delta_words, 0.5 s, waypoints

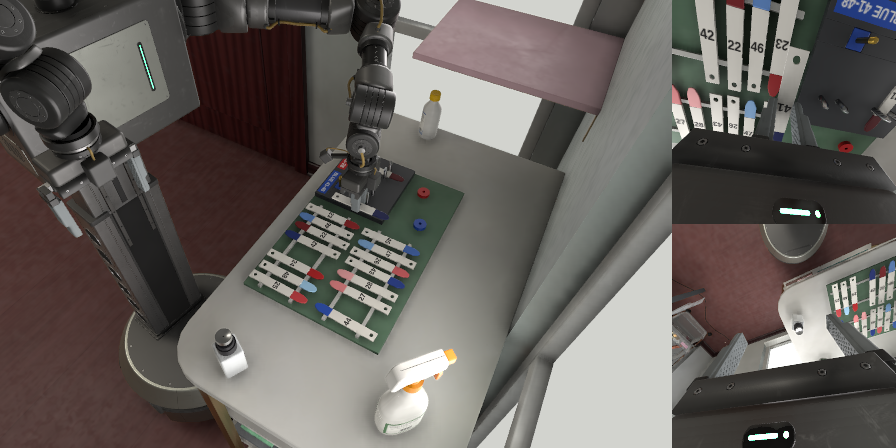R -338 548 487, 0 100 0, 63 0 78, 110. L 73 862 783, 0 100 -1, 49 1 87, 20. Base. Camera 952, 2 77 64, 100 -2 0

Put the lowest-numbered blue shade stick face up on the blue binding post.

R right 0 tipaway 0 L right 9 down 6 away 87 tipaway 0 close 4 B500500500
